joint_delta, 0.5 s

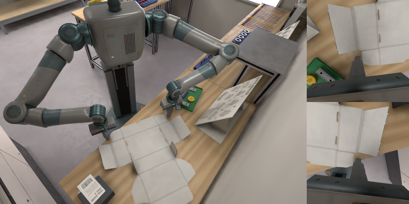R joints 54 50 -77 126 -117 91 -107, 447 -234 24, 0 0 -100, 1 -100 0, 0. L joints 84 40 -115 126 -112 70 -88, 442 177 23, 0 0 -100, 1 -100 0, 0. Torso joints 796. Base. Camera 943 -199 954, -54 28 -79, 40 91 4

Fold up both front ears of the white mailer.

R494482494492488500509501 L487481502487493501510501 B500500500
